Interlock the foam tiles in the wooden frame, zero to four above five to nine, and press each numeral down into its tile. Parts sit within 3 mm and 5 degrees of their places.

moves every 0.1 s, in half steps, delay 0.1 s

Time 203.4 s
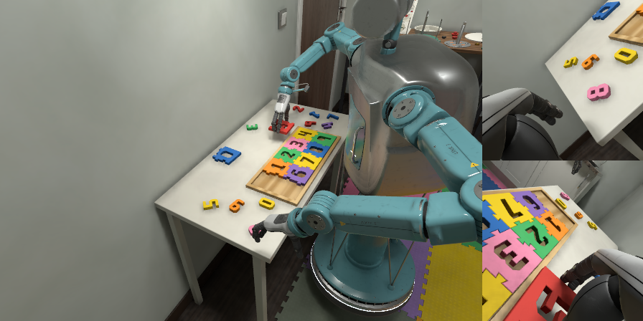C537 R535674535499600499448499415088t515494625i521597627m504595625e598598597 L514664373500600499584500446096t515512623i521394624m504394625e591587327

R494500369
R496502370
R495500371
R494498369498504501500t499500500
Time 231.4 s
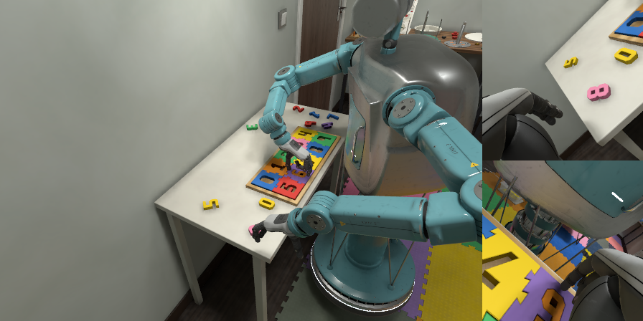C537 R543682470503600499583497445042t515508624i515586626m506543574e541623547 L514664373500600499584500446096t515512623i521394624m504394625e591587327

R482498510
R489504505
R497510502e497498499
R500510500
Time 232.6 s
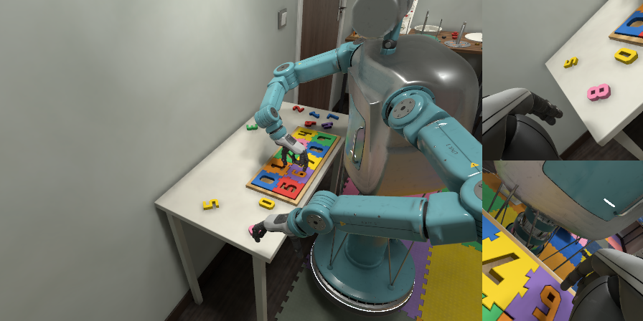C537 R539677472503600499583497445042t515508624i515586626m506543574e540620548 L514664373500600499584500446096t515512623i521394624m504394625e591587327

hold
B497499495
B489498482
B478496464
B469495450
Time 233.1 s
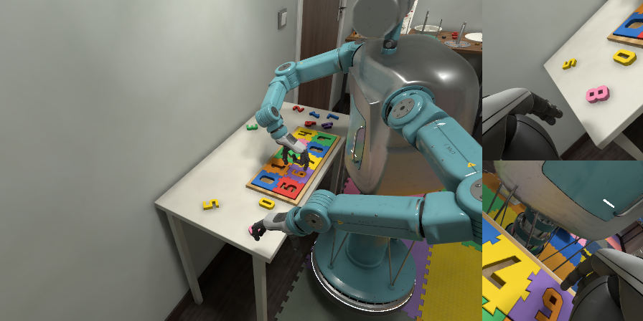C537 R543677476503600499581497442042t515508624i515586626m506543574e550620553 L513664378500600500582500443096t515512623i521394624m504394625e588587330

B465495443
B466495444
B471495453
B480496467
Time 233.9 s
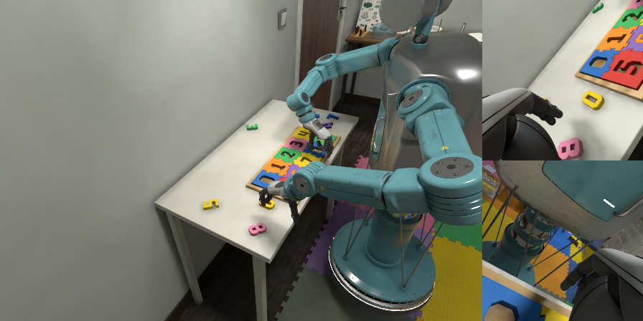C537 R567677493502600499567497426042t515508624i515586626m506543574e587620566 L518664403500600499568500427096t515512623i521394624m504394625e581587339

hold
hold
hold
hold
Li498500500m500512501
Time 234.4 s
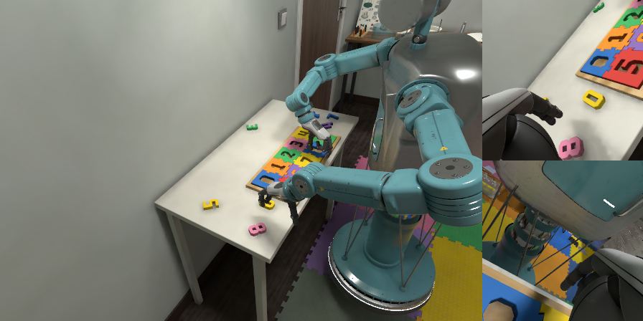C537 R567677493502600499567497426042t515508624i515586626m506543574e586620566 L518664403500600500568500427096t515512623i521394624m504394625e581587339

Li496500500m500543488
Li495500500m501559464
Lm502546454
Li498500500m502522464
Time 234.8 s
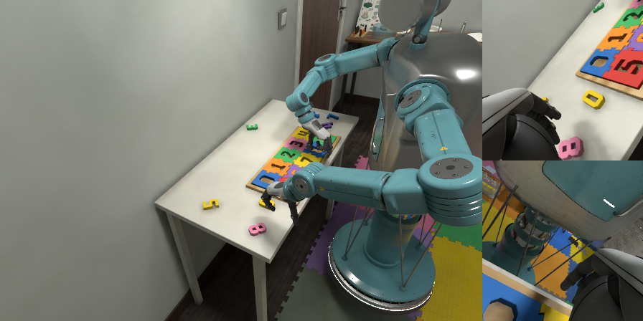C537 R567677493502600499567497426042t515508624i515586626m506543574e586620566 L518664403500600500568500427074t515512623i517395624m505451594e581587339

Lm501505484
Lm500502493
Lm500500495
R502488504500502500500 L496500502500502500500t500495501i499505501
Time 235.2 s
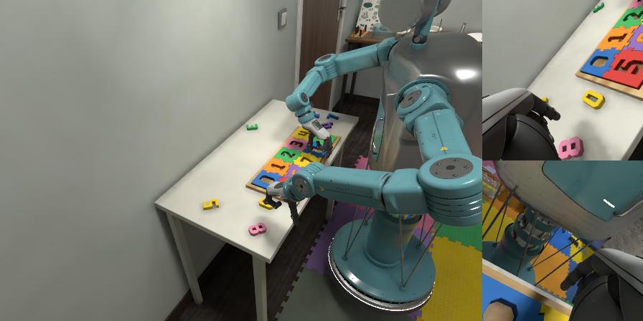C537 R567677493502600499567497426042t515508624i515586626m506543574e586620566 L518664403500600500568500427072t515512623i516395624m506457577e581587339

R502464513500508500500 L489502503500508500500t500490501i499511501
R503448527500518500500 L479514508501518501500t500488501i500511501
R504448544500530500500 L464532513503530500500t500487500i500512500
R506458562501542499500 L453548517503538500500t500488500i500513500
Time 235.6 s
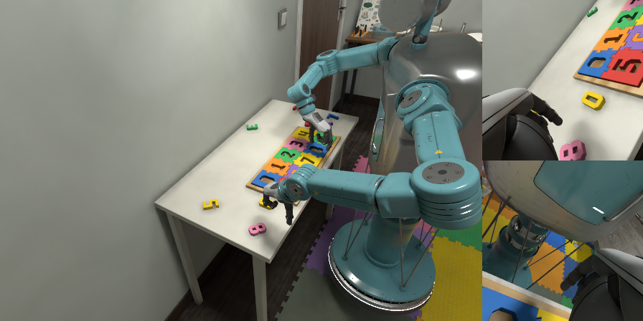C537 R568668498502600499557498418042t515508624i515586626m506543574e591615574 L513667405500600501558501419053t515500624i515407625m506456574e576593341

R509472580501554499500 L447560520503540503500t500487500i500513500
R514484593501562499500e603474583 L456558517503536503500t500495500i500504500
R514494598503566500500e614470577 L471546512501526501500t500487500i501511500m500500498
R513498600503566500500e618472563 L483530507500514503500t500497500i500502500m500501500
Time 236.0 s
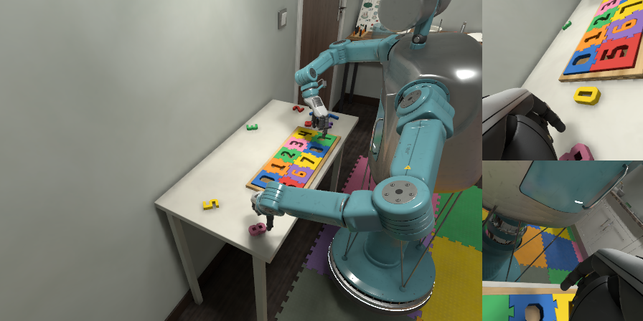C537 R570664515502600499522499402042t515508624i515586626m506543574e605611587 L504678408500600503537503407038t515490624i515418625m506456574e568604346

R513500600500566500500e620470548 L493514502499506501500t500495500i500507500
R514500598500566500500e621470535 Lt500502500i500498500m500500501
R514500598503566500500 Li500498500
R513500600503566500500
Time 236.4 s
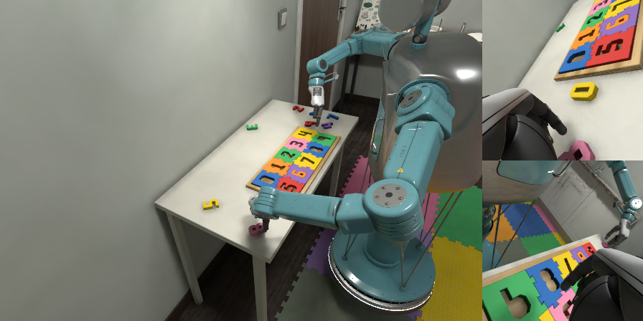C537 R573663536501600499473499404042t515508624i515586626m506543574e631605598 L503681409499600503533503406030t515485624i515423625m506457574e565608349

R512500601501568501500
R513502600500568500500
R514500598500566500500
R514500598501566501500
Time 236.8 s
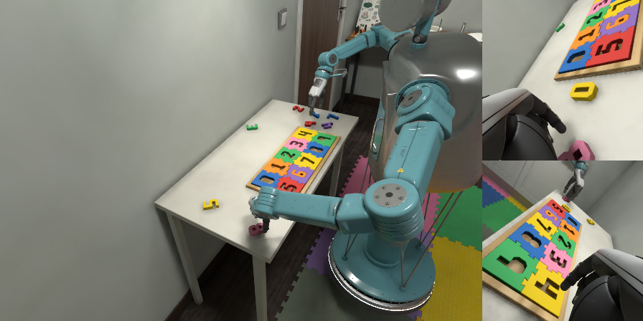C537 R576663560501600499425500434042t515508624i515586626m506543574e657596599 L503681409499600503533503406033t515486624i515421625m506456574e565608349

R513500597503564500500
R512500589503560500500
R509500575501550501500
R507500555501538501500
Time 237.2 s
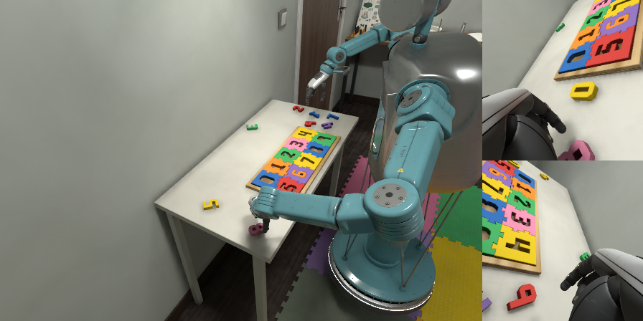C537 R578663577500600500405500468042t515508624i515586626m506543574e666592597 L503681409499600503533503406033t515486624i515421625m506456574e565608349

R503502535500524500500
R501500520500514500500
R500500508
hold
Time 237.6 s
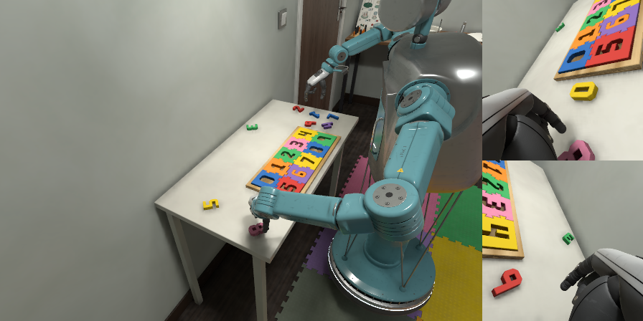C537 R579663584500600500401500484042t515508624i515586626m506543574e669590596 L503681409499600503533503406033t515486624i515421625m506456574e565608349

hold
L500512500
L499524501
L499526501500498500500
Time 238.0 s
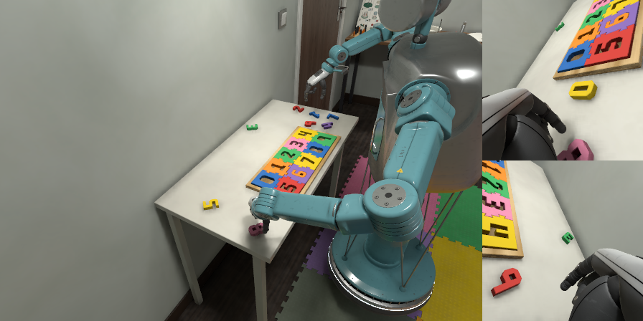C537 R579663584500600500401500484042t515508624i515586626m506543574e669590596 L503682409499600503533503406033t515486624i515421625m506456574e565608349

L499518501
L499510499
hold
hold
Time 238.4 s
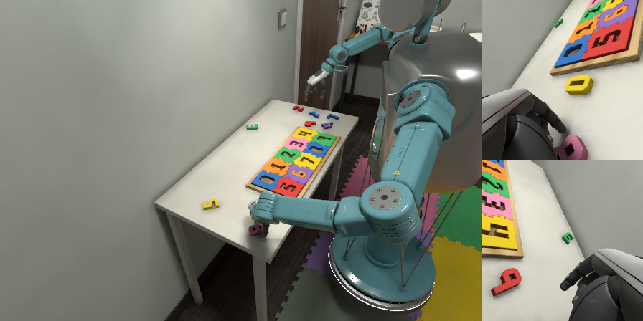C537 R579663584500600500401500484042t515508624i515586626m506543574e669590596 L503686409499600503534503406033t515486624i515421625m506456574e564610350

L501500501
Lt500497500i500503500
Lt500495500i500505500
Lt500495500
Lt500495500i500505500
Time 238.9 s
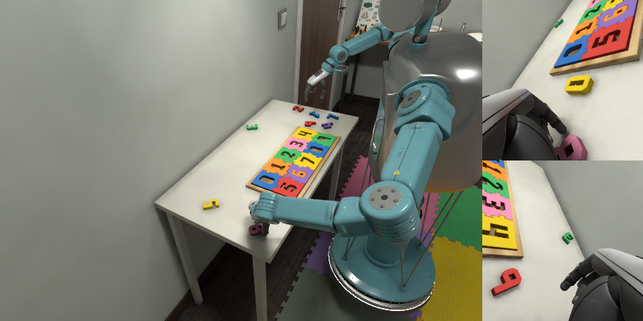C537 R579663584500600500401500484042t515508624i515586626m506543574e669590596 L503686409499600503534503406028t515483624i515424625m506456574e564611350

Lt500496500i500505500
Lt500496500i500505500
Lt500496500i500505500
Lt500496500i500505500
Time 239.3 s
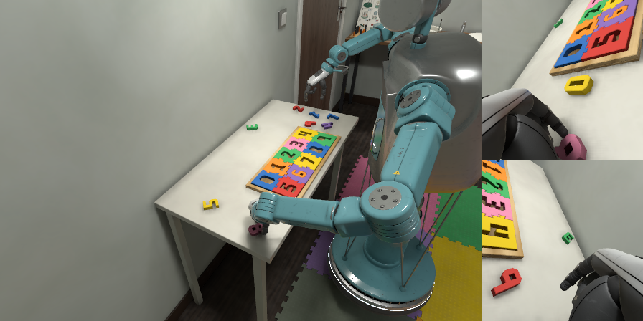C537 R579663584500600500401500484042t515508624i515586626m506543574e669590596 L503686409499600503534503406022t516479625i516429625m506456574e564611350

Lt500499500i500502500
Lm500500499
Lt500499499
Lt500497499i500502499m500500498
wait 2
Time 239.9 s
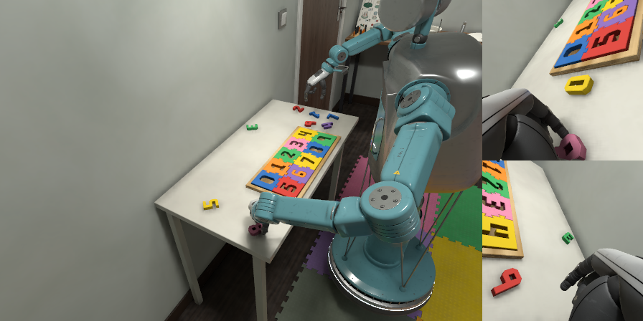C537 R579663584500600500401500484042t515508624i515586626m506543574e669590596 L503686409499600503534503406019t516478624i516431625m506456573e564611350

hold
L500476500i500502500
L501454501
L506448508500504500500
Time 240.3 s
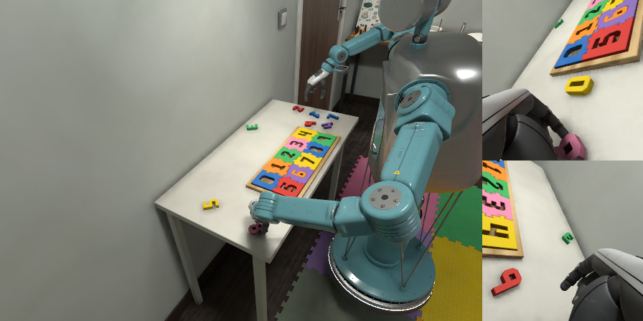C537 R579664584500600500401500484042t515508624i515586626m506543574e669590596 L503684409499600503534503406019t516477624i516431625m506456572e565610349

L514456520500506500500
L525470538500510500500
L539482559500516500500
L554490580500522500500
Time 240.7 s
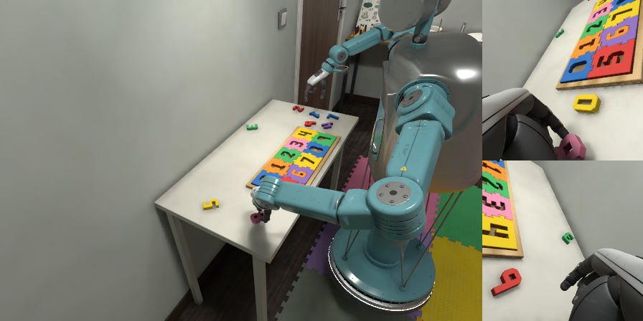C537 R579663584500600500401500484042t515508624i515586626m506543574e669590596 L506675413499600502530503405018t516477624i516431625m506456572e566606348

L565496595500526500500
L571500604501528499500
L573500605501530499500e465532536
L573500605500530500500e460534545
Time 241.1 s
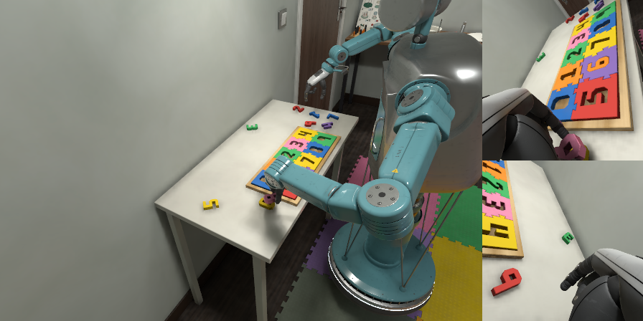C537 R579663584500600500401500484042t515508624i515586626m506543574e669590596 L519674433499600503512503401018t516477624i516431625m506456572e562611352

L573500608500528500500e456540555
L573500608501528499500
L573500605501530499500
L573500605500530500500
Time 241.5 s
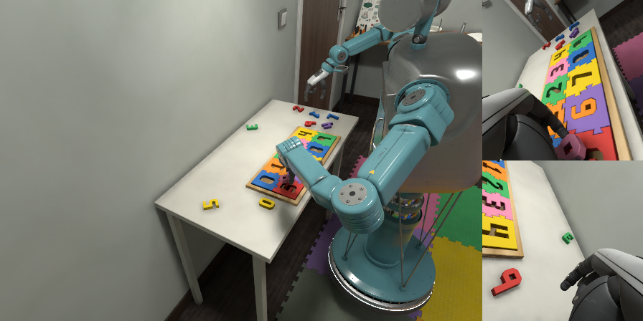C537 R579664584500600500401500484042t515508624i515586626m506543574e669590596 L535674456500600503491503400018t516477624i516431625m506456572e553619363

L574500606500530500500
L573498608500528500500
L571500606500528500500
L571504604501528499500
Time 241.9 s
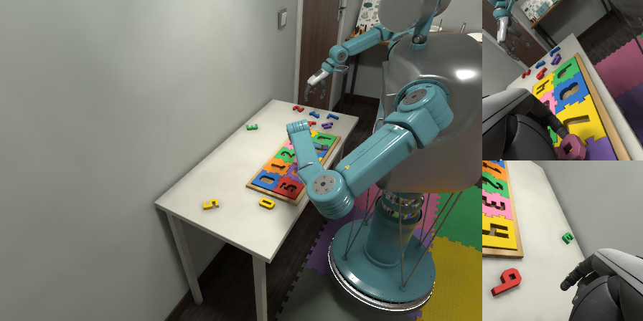C537 R579663584500600500401500484042t515508624i515586626m506543574e669590596 L552674481501600502466502406018t516477624i516431625m506456572e543631391

L568508598501528499500e488518613
L559512584501524501500
L546514568501518501500
L532514545501512499500
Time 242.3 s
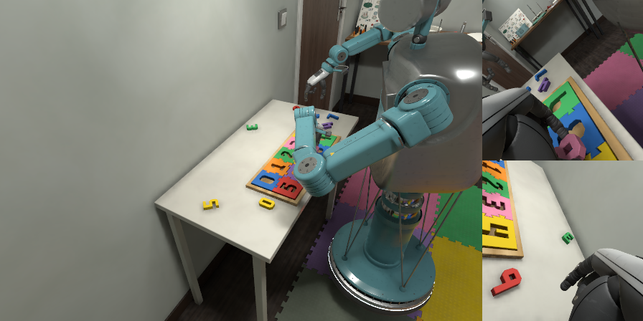C537 R579663584500600500401500484042t515508624i515586626m506543574e669590596 L565675499501600502450502413018t516477624i516431625m506456572e541633408

L519510527501508499500
L508506512
L503502503501500501500
hold
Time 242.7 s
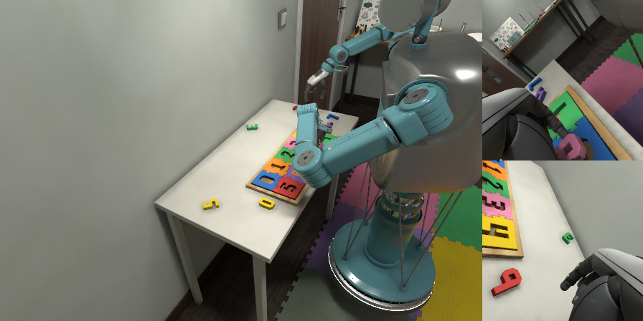C537 R579663584500600500401500484042t515508624i515586626m506543574e669590596 L570677506502600502445503417018t516477624i516431625m506456572e543635416

hold
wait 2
L499500501
L497500500
hold
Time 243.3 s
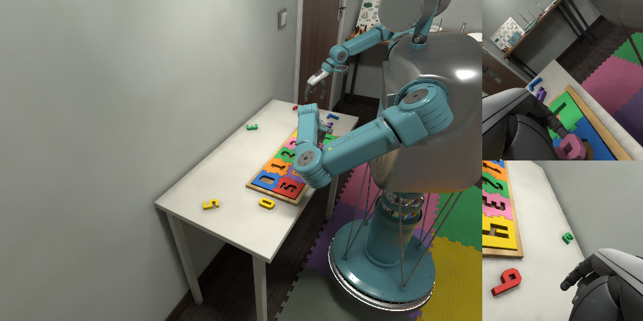C537 R579663584500600500401500484042t515508624i515586626m506543574e669590596 L570678506502600503445503416018t516477624i516431625m506456572e543635416

hold
hold
L503506500500506500500
L506512500503510500500
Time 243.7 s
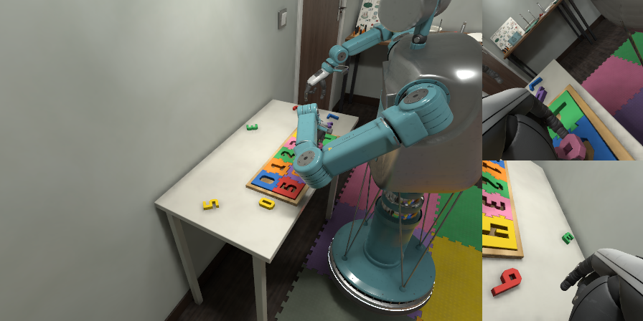C537 R579663584500600500401500484042t515508624i515586626m506543574e669590596 L569678506502600503445503417018t516477624i516431625m506456572e543635416

L506516500503508500500
L503516500
L501514501
L501510501
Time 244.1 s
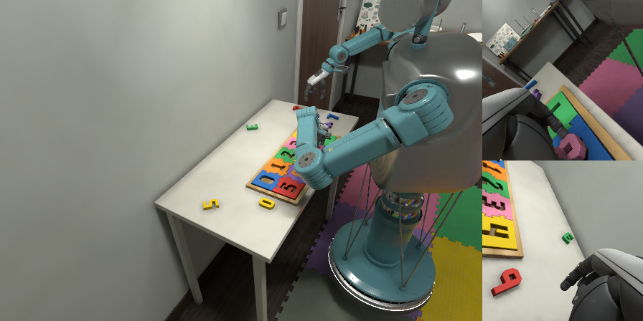C537 R579663584500600500401500484042t515508624i515586626m506543574e669590596 L570681506502600504441504419018t516477624i516431625m506456572e544636416

L500504500
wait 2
Lt500499500i500501500
Lt500501500i500501500
Li500499500
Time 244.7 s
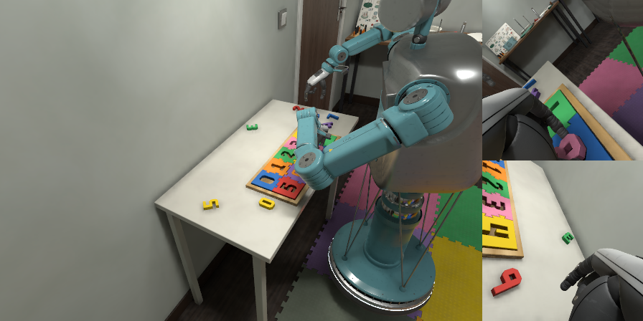C537 R579663584500600500401500484042t515508624i515586626m506543574e669590596 L570682506502600504441504419018t516476624i515431625m506456572e544637416

Lt500502500i500498500
Lt500503500i500497500
Lt500504500i500497500
Lt500505500i500497500
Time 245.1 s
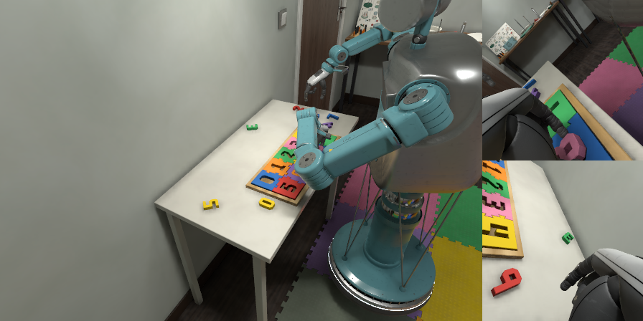C537 R579663584500600500401500484042t515508624i515586626m506543574e669590596 L570682506502600504441504419020t515478624i516429625m506456572e544637416

Lt500505500
hold
Lt500503500
hold
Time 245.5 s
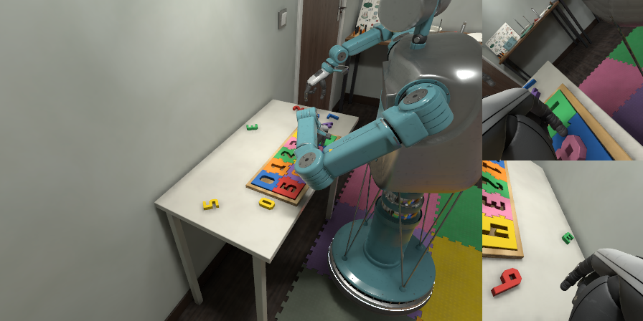C537 R579663584500600500401500484042t515508624i515586626m506543574e669590596 L570682506502600504441504419026t515482624i516426625m506456572e544637416

hold
L500490500
L500480497
L497484489t500499501i500499500m500500501
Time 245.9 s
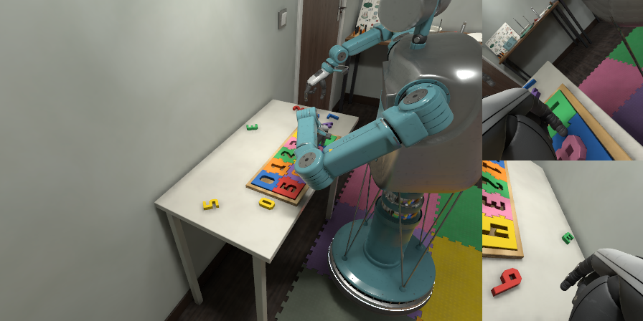C537 R579663584500600500401500484042t515508624i515586626m506543574e669590596 L570680506502600504441504420027t515483624i516426625m506456572e543636416

L493494478
L491498471i500499500m500500502
L490500472t500499500
L493506483
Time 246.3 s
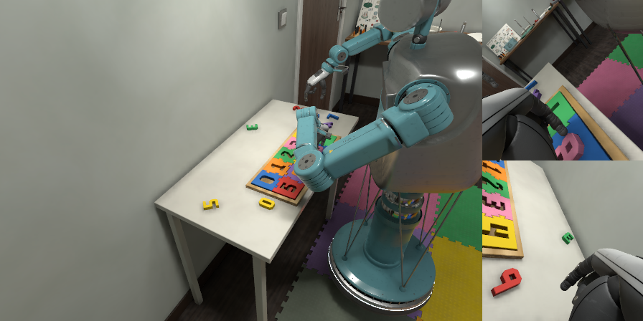C537 R579663584500600500401500484042t515508624i515586626m506543574e669590596 L569679501502600504441504419027t515483625i516425626m506457573e543635411

L498512493
L501514499
L500512500
L500510500
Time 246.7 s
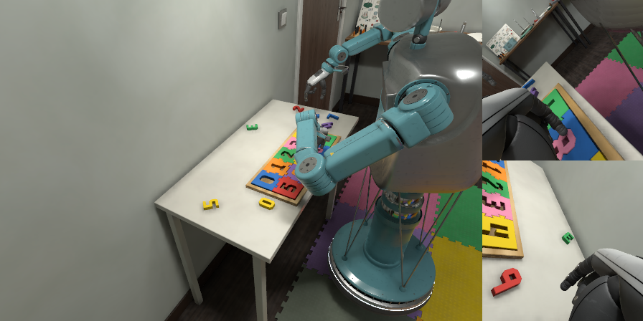C537 R579663584500600500401500484042t515508624i515586626m506543574e669590596 L568681500502600504441504419026t515482624i516425626m506457574e543636410

L500508500
L500508500
hold
L500496500
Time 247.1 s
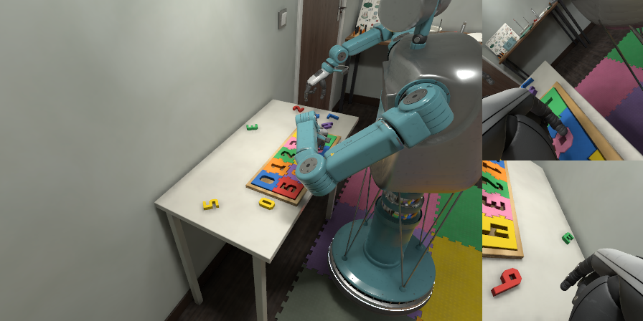C537 R579663584500600500401500484042t515508624i515586626m506543574e669590596 L568682500502600504441504419026t515482624i516425626m506457574e544636410

L500482500i500499500
L500472500
L500474500
L500484500
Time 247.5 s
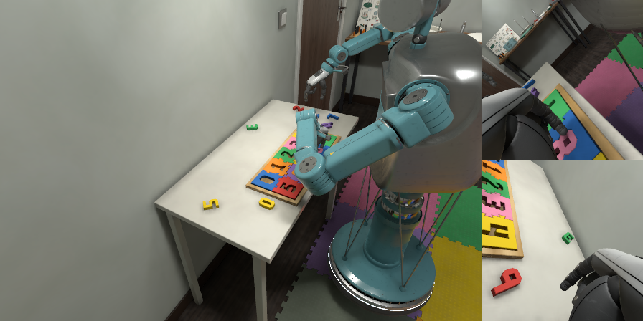C537 R579664584500600500401500484042t515508624i515586626m506543574e669590596 L568679500502600504441504419027t515482624i516424626m506457574e543635410

hold
hold
hold
R496500504500506500500t500496500i500504499 L495474490500498500500
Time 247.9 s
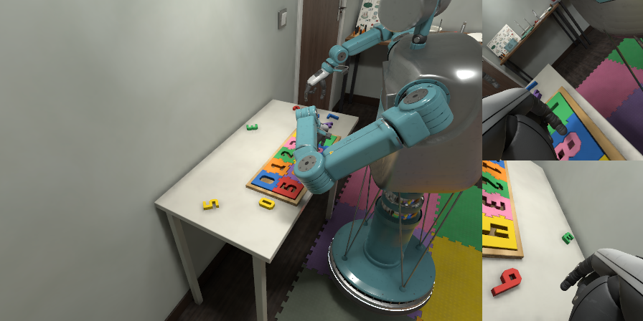C537 R579663584500600500401500484042t515508624i515586626m506543574e669590596 L568677500502600504441504419027t515482624i516424626m506456574e542635410

R492500512500514500500 L489450479500492500500
R484500521500526500500i500503500 L478444462500484500500
R479500530501538501500 L470454444499476499500
R471506541501552501500 L459468423499468499500
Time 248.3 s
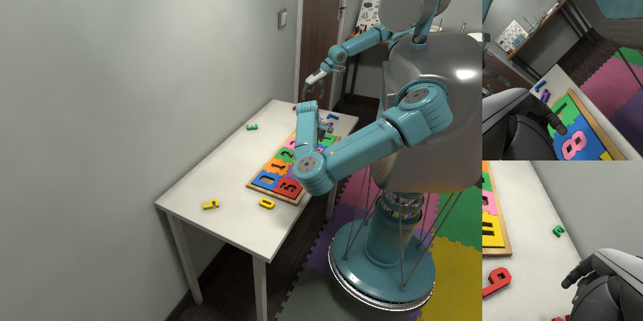C537 R576664588500600500400500498047t515504624i515590625m506543574e668590596 L565667494501600504448504415027t515482624i516424626m506456574e540631405

R465514549501562501500 L449480407499462499500e513468386
R462532552501566501500 L446490398499460499500
R463548553501564501500 L444498397497458500500
R470560546501556501500 L446502395496456499500
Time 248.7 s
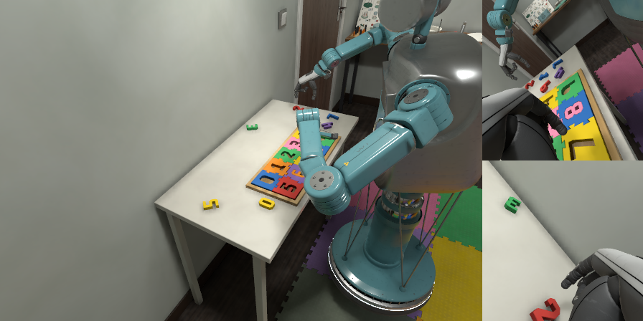C537 R568670599499600501412499547047t515504624i515589626m506544574e658597599 L553663471501600503478503402027t515482624i516424626m506456574e546623375

R475564537501546501500e444532506 L444500394497456497500
R484554524501532501500 L443500396499458499500
R490536515501518501500 L443500396497458500500
R498522506500508500500 L446500395497458500500
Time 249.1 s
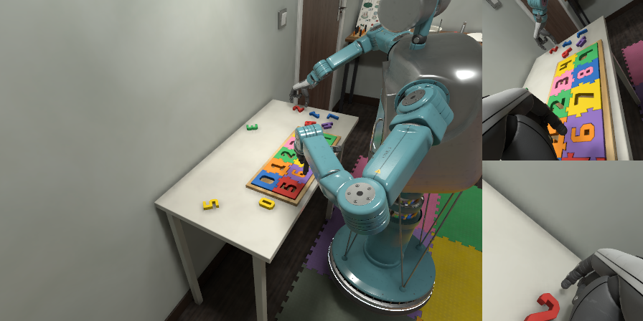C537 R564680605498600501425498567047t515504624i515589626m506544574e650601600 L542663451501600502506502400027t515482624i516424626m506456574e555615358

L444502394497458500500
L443502396497456500500
L443500396499456499500
L444500397500458500500
